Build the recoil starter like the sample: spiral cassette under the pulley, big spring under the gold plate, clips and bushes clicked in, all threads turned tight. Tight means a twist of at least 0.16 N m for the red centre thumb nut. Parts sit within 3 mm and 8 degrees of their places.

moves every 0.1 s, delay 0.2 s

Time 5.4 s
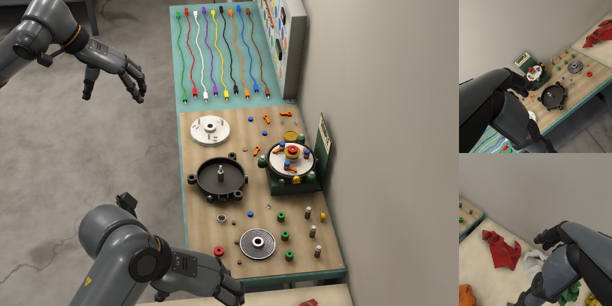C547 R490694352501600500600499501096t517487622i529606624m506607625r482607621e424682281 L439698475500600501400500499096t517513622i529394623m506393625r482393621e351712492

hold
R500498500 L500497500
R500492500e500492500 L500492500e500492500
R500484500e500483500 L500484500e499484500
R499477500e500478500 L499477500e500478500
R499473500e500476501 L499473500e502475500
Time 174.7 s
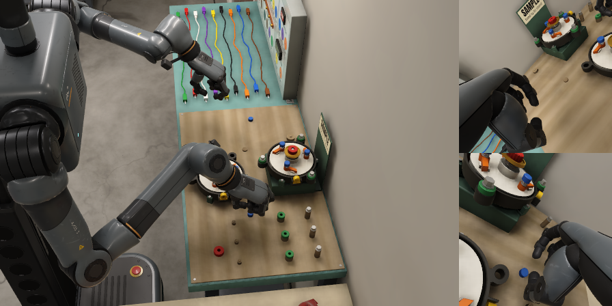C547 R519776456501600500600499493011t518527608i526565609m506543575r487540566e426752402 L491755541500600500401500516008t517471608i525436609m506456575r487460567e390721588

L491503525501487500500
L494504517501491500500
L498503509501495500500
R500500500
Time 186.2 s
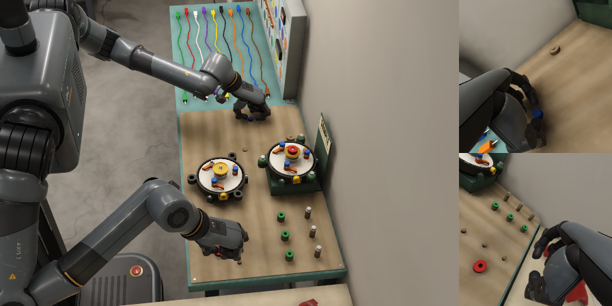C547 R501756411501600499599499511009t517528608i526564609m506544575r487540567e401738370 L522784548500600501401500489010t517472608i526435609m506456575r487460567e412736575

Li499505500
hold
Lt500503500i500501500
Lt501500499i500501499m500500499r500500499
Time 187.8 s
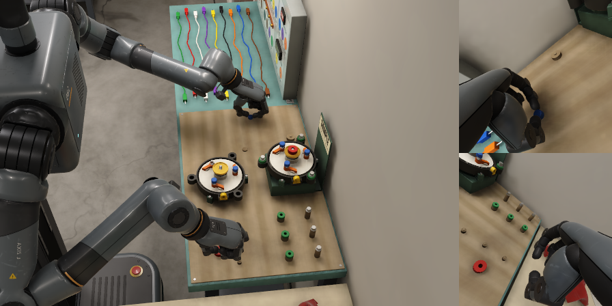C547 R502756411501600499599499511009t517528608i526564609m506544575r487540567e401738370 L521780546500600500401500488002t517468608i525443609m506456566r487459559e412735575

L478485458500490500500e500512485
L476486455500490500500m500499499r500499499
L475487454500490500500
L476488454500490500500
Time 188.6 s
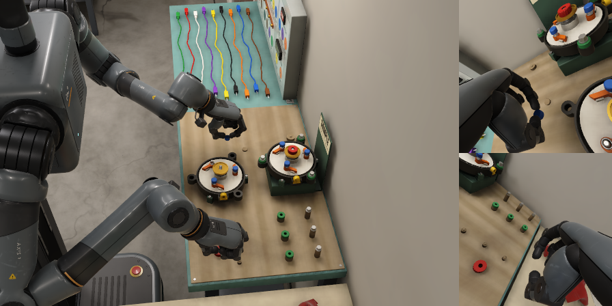C547 R502756411501600499599499511009t517528608i526564609m506544575r487540567e401738370 L502769511500600500408500461002t517468608i525443609m506455563r486458557e413746559

L483500468500493501500e506507475
L489505480500495501500
L494506490
hold
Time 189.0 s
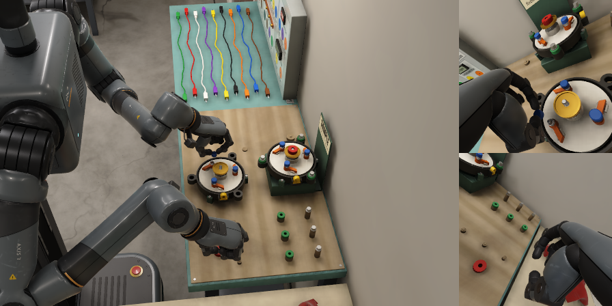C547 R502756411501600499599499511009t517528608i526564609m506544575r487540567e401738370 L494768495500600500414500449002t517468608i525443609m506455563r486458557e417750547

L500501500
hold
hold
L500501500
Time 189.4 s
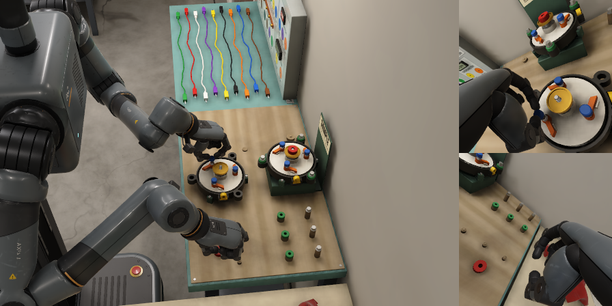C547 R502756411501600499599499511009t517528608i526564609m506544575r487540567e401738370 L493769493500600500414500448002t517468608i525443609m506455563r486458557e416751545

L500502501
L500504501
L500505500
L500504500
hold
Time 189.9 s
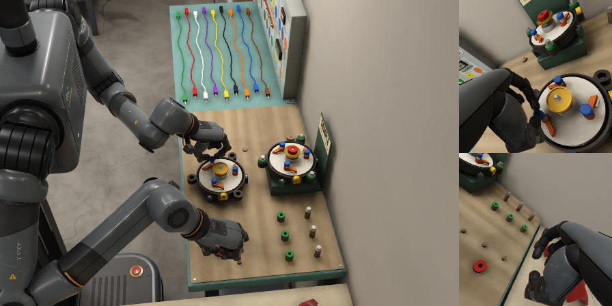C547 R502756411501600499599499511009t517528608i526564609m506544575r487540567e401738370 L493770494499600500414500448002t517468608i525443609m506455563r486458557e416751545

hold
hold
Lt503485493i499514491m500500502r500500501
L500500500t505476486i498522484
L500501500t505475485i498522483
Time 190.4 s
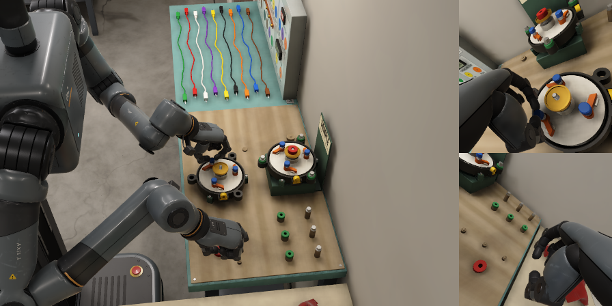C547 R502756411501600500599499511009t517528608i526564609m506544575r487540567e401738370 L493771494499600500414500448002t516468608i525443609m506455563r486458557e416751545

L500503500t506474484i498523482r500500501
L500504500t507473484
L500505500t508473483i498524481
L500507500
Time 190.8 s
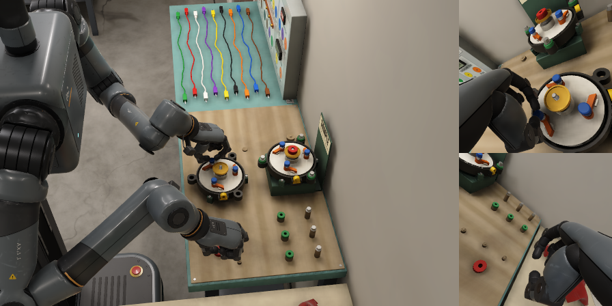C547 R501756411501600500599499511009t517528608i526564609m506544575r487540567e401738370 L493771494500600500414500448002t515468608i525444609m506455565r487458558e416751545

L500510501t508472482i498525480
L499512501
L499514501
L499515501t508471481i498525479r500500499
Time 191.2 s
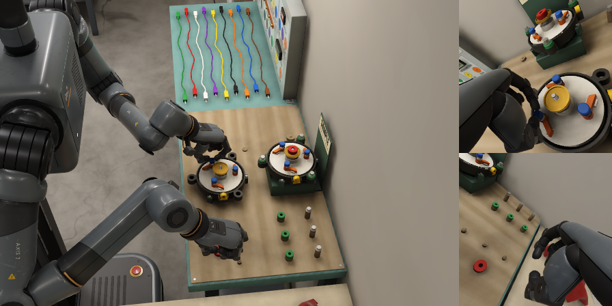C547 R501755411501600499599499511009t517528608i526564609m506544575r487540567e401738370 L493771493501600500414500448001t514467608i525444609m506455565r487458558e415751545

L499516501
R502501500500500500500 L499517501
Lt509470480i498527478m500500499
L499516501
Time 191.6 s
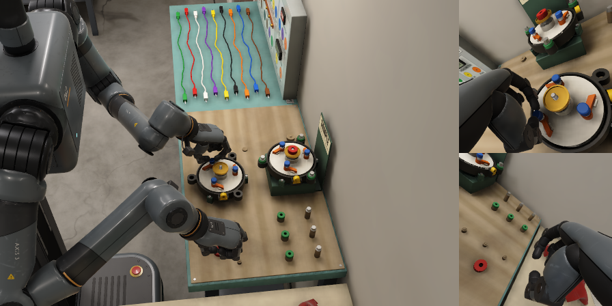C547 R501755411501600500599499511009t517528608i526564609m506544575r487540567e401738370 L493772493501600500414501448001t513467608i525444609m506455565r487458558e415751545

R503500501
Lt510469479i498528477
hold
L499515501
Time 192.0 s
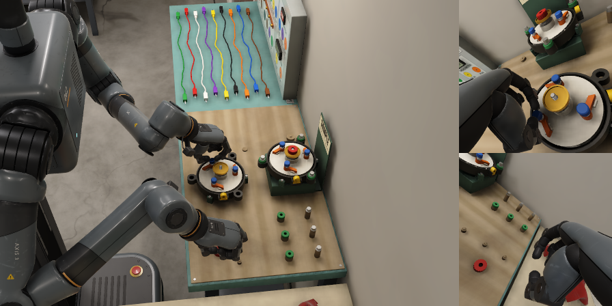C547 R501755410501600500599499511009t517528608i526564609m506544575r487540567e400738370 L493772493501600499414501448001t513467607i525444609m506455564r487458557e415751545

L499507502
L499500502t508475485i498523483r500500499
L499499502t503491496i499509495
Lt500501499i500500499r500500501
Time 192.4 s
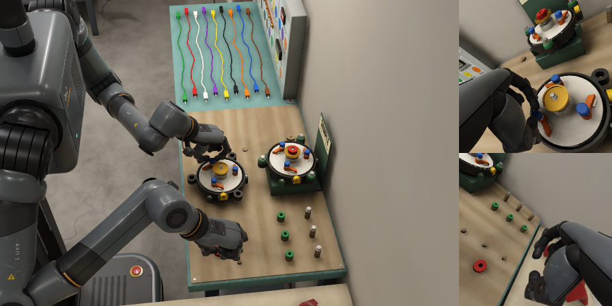C547 R501756411501600500599499511009t517528608i526564609m506544575r487540567e401738370 L493772493501600500414500448001t512467607i525443609m506455564r487458557e415751545

Lt500502499i500498499r500500501
Lt500503499i500497499
Lt500504500i500497500
Lt502505500i501494500m500501504r500501503
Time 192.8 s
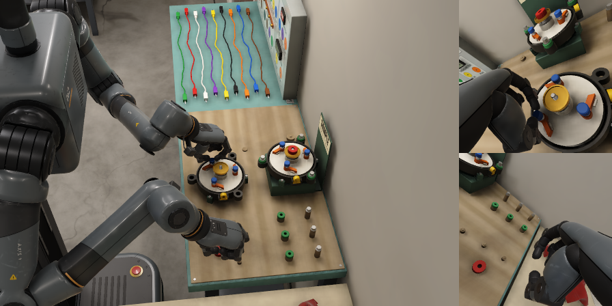C547 R502756411501600500599499511009t517528608i526564609m506544575r487540567e401738370 L493771494499600500414500448002t512467607i525443609m506455564r487458558e415751545

Lt503503501m500500506r500501505
Lt504501501m500500506r500502506
Lm500500506r500501505
Lt502499500m500501505r500501504
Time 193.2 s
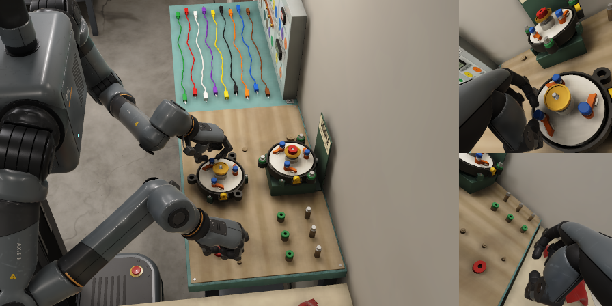C547 R502756411501600500599499511009t517528608i526564609m506544575r487540567e401738370 L493771494499600500414500448009t514472607i525437609m506456567r487459560e415751545

hold
hold
R507502502500499500500t500497500i500504500 L500493500t501500500m500500501
R516505505500497500500 L500486502
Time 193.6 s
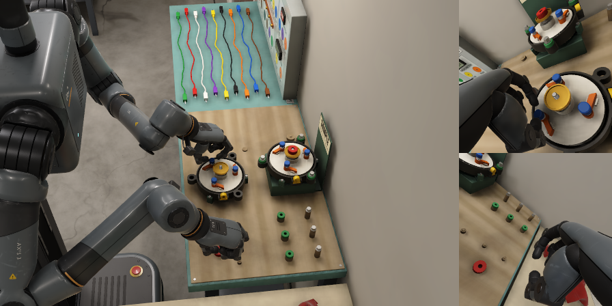C547 R502756411501600500599499511009t517528608i526564609m506544575r487540567e401738370 L493771494499600500414500448009t516472608i525436609m506456574r487460566e415751545

R527508508500495500500t500497500 L500484510500502500500e503497508
R536511511500493500500 L499486521500504500500e497495519
R541512513500492500500 L497486534500507500500e487493529
R543513514500492499500 L495487544500509500500e478490536
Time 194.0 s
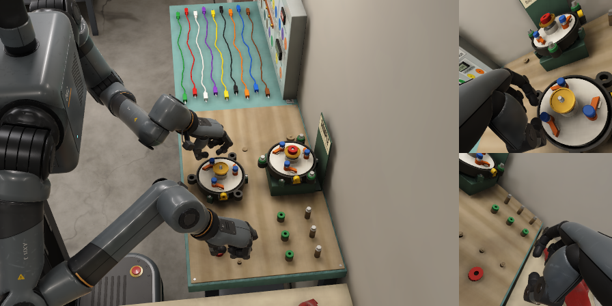C547 R508757412501600500599499515013t517526608i526568609m506544575r487540567e407739370 L493767495500600500414500449009t517472608i525436609m506456575r487460566e416751546

R543514514500492499500 L494488549500510500500e473486539
R543516514500492500500 L494489550500510500500e469482539
R540517512500492500500 L494489551500510500500
R534517510501494499500 L494491551501510500500
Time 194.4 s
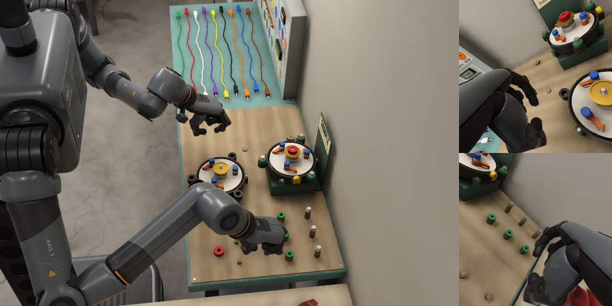C547 R526763418501600499596500526014t517525608i526568609m506544575r487540567e425739373 L491761512500600500408500461009t517472608i525436609m506456575r487460566e408746560

R523516507501496499500 L494492550501510500500
R512514504 L494493550500510500500
R504508501500499499500 L494495549500509500500e464481512
L495497545500508499500e469485507
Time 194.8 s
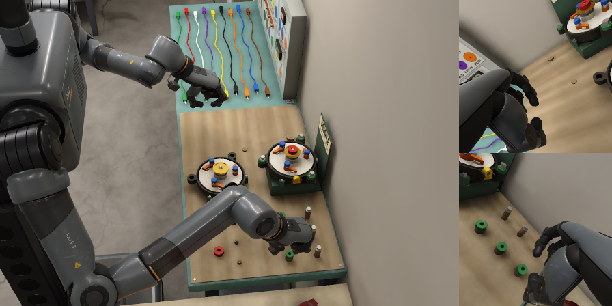C547 R541770423500600500594500535014t517525608i526568609m506544575r487540567e437738378 L489757534499600500403499475009t517472608i525436609m506456575r487460566e392737574

L496501534500506499500e477488504
L498504523501504500500
L499503511501502500500
R500501500 L500501503
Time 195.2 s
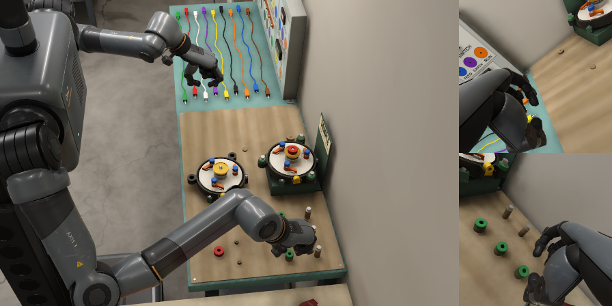C547 R542772423501600500593499536014t517525608i526568609m506544575r487540567e438739378 L486755552500600500401500488009t517472608i525436609m506456575r487460566e379730579

hold
hold
R501511500
R502520501
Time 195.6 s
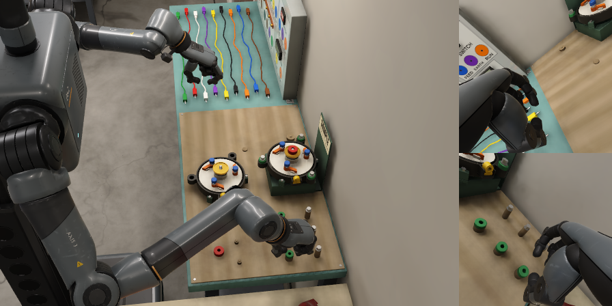C547 R542772423501600500593499536014t517525608i526568609m506544575r487540567e438738378 L486756555500600500401500490009t517472608i525436609m506456575r487460566e378728579

R501520501
R501513500 L500500500
hold
R500502500
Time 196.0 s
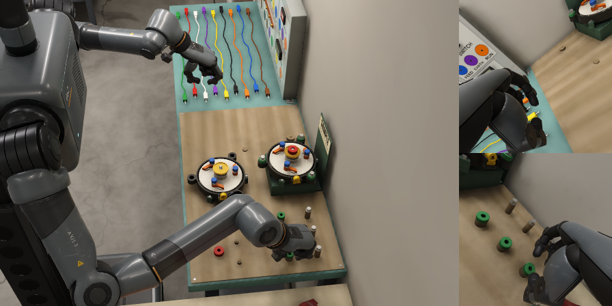C547 R543779423501600500593499536014t517525608i526568609m506544575r487540567e437740380 L486756555500600500401500490009t517472608i525436609m506456575r487460566e378729579

hold
Rt500505500i499495500
hold
Ri500495500
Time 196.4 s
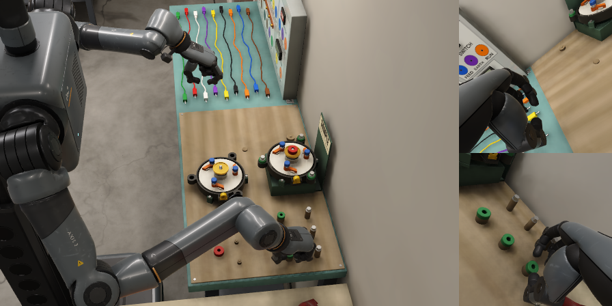C547 R543780423501600500593499536014t517525608i526568609m506544575r487540567e437740380 L486756555500600500401500490009t517472608i525436609m506456575r487460566e378729579

Ri499495500
Rt500497500i499495500
Rt500496500i499495500
Ri499495500
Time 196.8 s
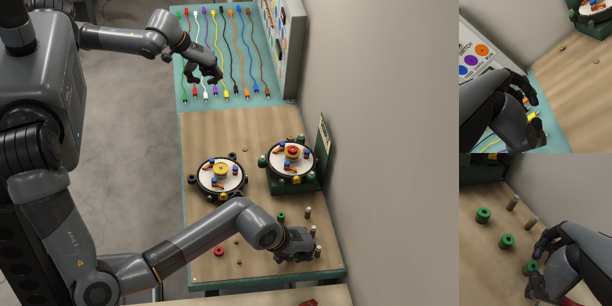C547 R543780423501600500593499536007t517529608i525562609m506544575r487540567e437740380 L486756555500600500401500490009t517472608i525436609m506456575r487460566e378729579

Ri499495500
Rt501505499i500497498m500500499r500500499
Rm500500498r500500498
Rt501506498i500497497m500500497
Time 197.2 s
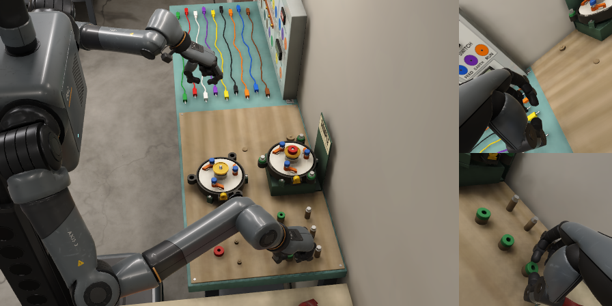C547 R543780423501600500593499536008t517526608i525557610m506544575r487540567e437740380 L486756555500600500401500490009t517472608i525436609m506456575r487460566e378729579

Ri499495497r500500498
Rt500505498i499494497m500500498r500500498
Ri499493497m500500498r500500498
Rt500506497i499492496m500500498r500501498
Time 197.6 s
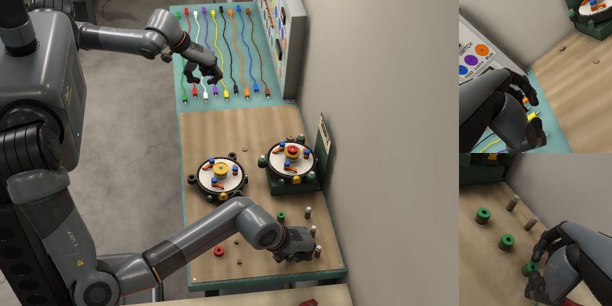C547 R543780423501600500593499536005t518529608i525558609m506544572r487540565e437740380 L486756555500600500401500490009t517472608i525436609m506456575r487460566e378729579

hold
hold
R500491499t501508497i499491495m500500498r500500498
R499483501
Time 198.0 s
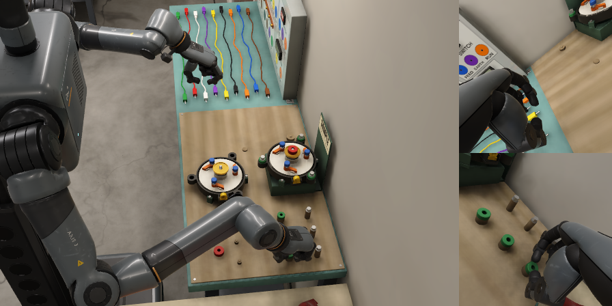C547 R543780423501600500593499536005t517529608i525557609m506544570r487541562e437740380 L486756555500600500401500490009t517472608i525436609m506456575r487460566e378729579

R493480509500498500500t501509496i499489494m500500498
R486483519500497500500
R479487531500495500500t502510495m500500499r500500499
R473489540500493500500t502511495i499488493m500500499r500501499
